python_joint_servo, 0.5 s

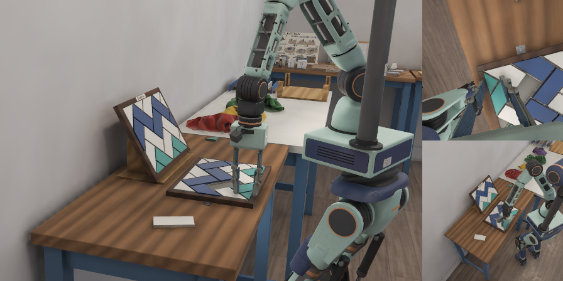R joints -45 31 28 128 -31 28 -20, 155 351 42, 0 0 -100, 88 48 0, 41. Torso joints 399. Base. Camera -638 1361 554, 65 -70 -29, -72 -69 4
arm.servo_j([-0.789, 0.538, 0.496, 2.234, -0.538, 0.487, -0.356])
arm.gripper.move(0.041)
torso.move(0.399)
base.move(0.000, 0.000, 0.000)

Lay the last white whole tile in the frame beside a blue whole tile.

arm.servo_j([-0.785, 0.518, 0.522, 2.175, -0.473, 0.562, -0.331])
arm.gripper.move(0.063)
